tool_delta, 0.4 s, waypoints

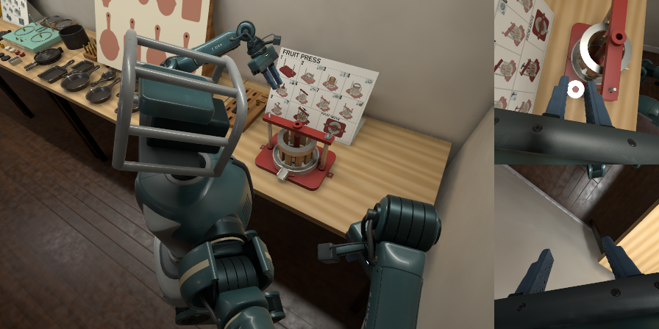R 169 540 170, 0 100 1, -29 -1 96, 69. L 58 617 889, 47 82 -32, -58 1 -81, 23. Base. Camera 896, -6 77 64, 100 8 0

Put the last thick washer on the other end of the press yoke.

R500500500 L523575534485500520477 B500500500
